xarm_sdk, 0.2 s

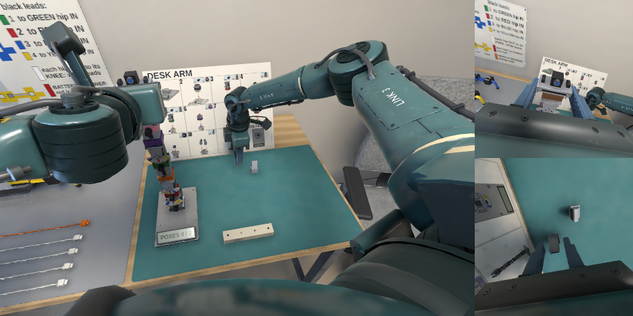R 559 -308 42, 2 0 -100, -95 32 -2, 36. L 489 -63 374, 91 -32 -26, -32 -95 3, 57. Base. Head -30 45. Camera 100 -41 559, 61 -35 -71, -50 -87 0
right.set_servo_cartesian([559.3, -307.7, 42.1, -178.9, 0.1, -108.6])
right.set_gripper_position(277)
left.set_servo_cartesian([489.2, -62.8, 373.7, 174.1, -74.7, -13.0])
left.set_gripper_position(442)
base.move(0.0, 0.0, 0.0)
head.move(-29.9, 45.0)

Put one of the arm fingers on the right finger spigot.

right.set_servo_cartesian([559.1, -307.7, 42.8, -178.8, 0.1, -108.5])
left.set_servo_cartesian([489.0, -62.7, 373.8, 174.1, -74.6, -13.0])
left.set_gripper_position(365)
base.move(-0.1, -0.1, 0.0)
head.move(-29.8, 45.0)
